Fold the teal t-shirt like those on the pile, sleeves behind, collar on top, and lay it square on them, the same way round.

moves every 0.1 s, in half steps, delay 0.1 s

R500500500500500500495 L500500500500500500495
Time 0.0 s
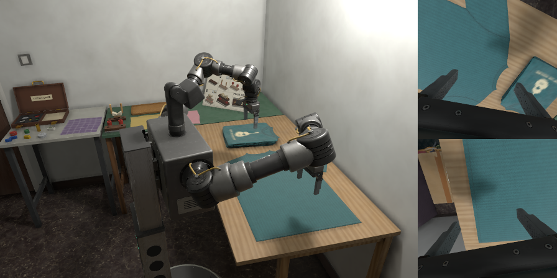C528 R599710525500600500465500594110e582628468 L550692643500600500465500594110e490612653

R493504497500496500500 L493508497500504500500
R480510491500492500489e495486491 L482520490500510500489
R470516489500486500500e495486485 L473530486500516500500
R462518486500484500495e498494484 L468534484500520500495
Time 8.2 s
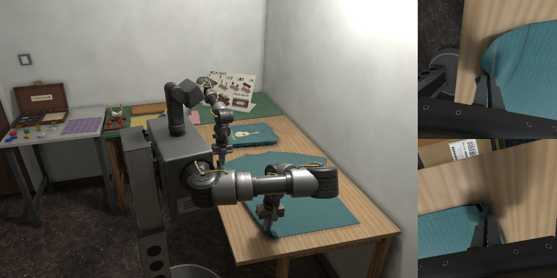C528 R557753506491600498403491479004e588656461 L511742621497600499598503521005e487647669

R518484503499500508500 L553460509500500504500
R523484503497500507500 L558464511
R524486504497502507500 L566466513
R524488506499502508500 L572472515499500502500
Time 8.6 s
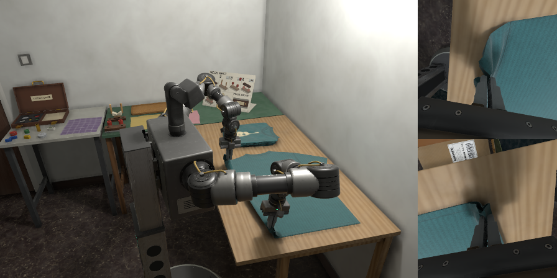C528 R561750507486599497403486479004e588653459 L523735624495600499598505521005e491641666

R526490506499500508500 L575476517
R528492505498500510500 L580484516499500502500e540484471
R529494504498500510500 L583490515499500502500
R529496504499500508500 L583496515501500503500
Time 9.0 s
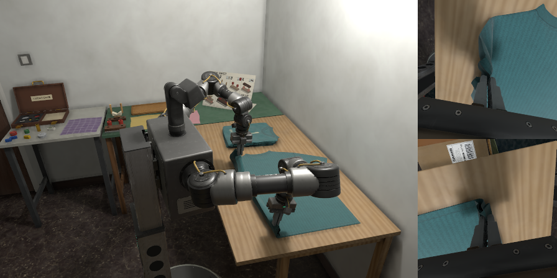C528 R566748509479598496404479480004e588652458 L539731627493600498598507521005e498638661

R528500505499500508500 L582502517501500503500
R527502507499500508500 L580510516499500502500
R526504506499500508500 L577516517499500502500
R526506506499500508500 L572522515
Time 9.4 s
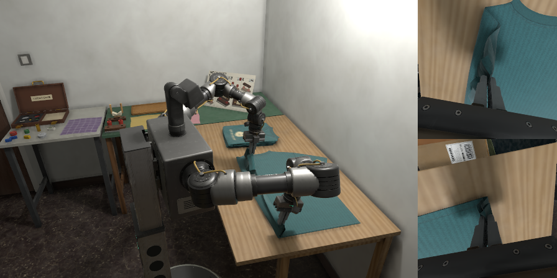C528 R572748510474596495406473480004e588653459 L555733631491600498597509521005e509641653

R524508504499500508500 L568526514502500501500
R523510503497500507500e500502520 L562532513501500503500e550522454
R518512503497500507500 L554532512e545520454
L534520508500500500500e527516472
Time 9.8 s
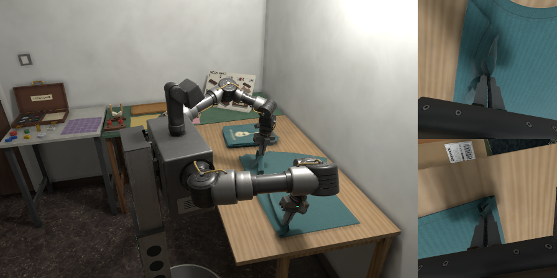C528 R576750510469595494407469480004e588653461 L567738633489599498597511521005e517644646

L512508503
L500500500
hold
R500500500
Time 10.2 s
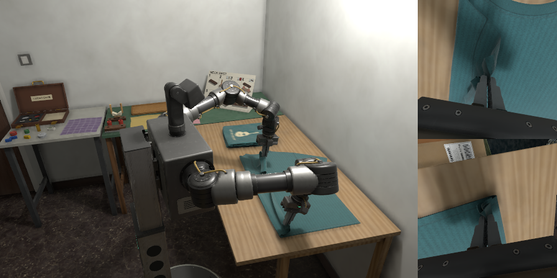C528 R577750511468595493407467480004e588654463 L570739634489599498597511521005e521646643

hold
hold
hold
hold
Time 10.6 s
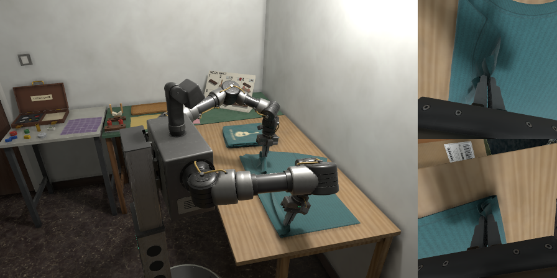C528 R577751511468595493408467480004e588654463 L570740634489599498597511521005e521646643

hold
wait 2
R508506501500500504500 L516516504
R516510503500500506500 L530530506499500502500
R522514505500500506500 L534540506
